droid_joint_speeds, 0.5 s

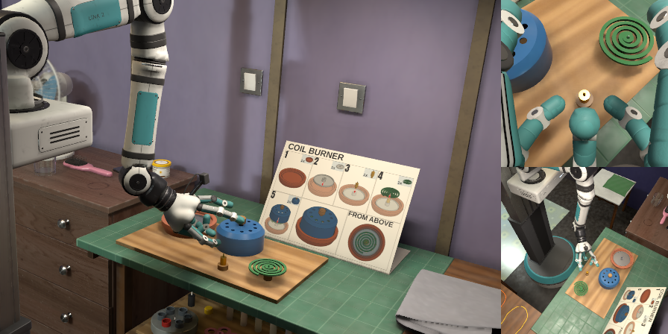R joints 8 69 120 -144 60 -30, 513 -192 110, 54 -59 -61, -77 -4 -64, 77, tips 0 -90 147, 86 -28 147, 17 23 147, 13 -17 93, -27 -9 146. Torso joints 892. Camera -657 -825 693, 87 41 -29, 44 -89 7

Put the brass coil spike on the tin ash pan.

[0.00, 0.12, -0.10, -0.01, 0.02, 0.02, 0.51, 0.000, 0.000, 0.000, 0.000, 0.000, 0.000, 0.000, 0.000, 0.000, 0.000, 0.000, 0.000, 0.000, 0.000, 0.000, 0.000]
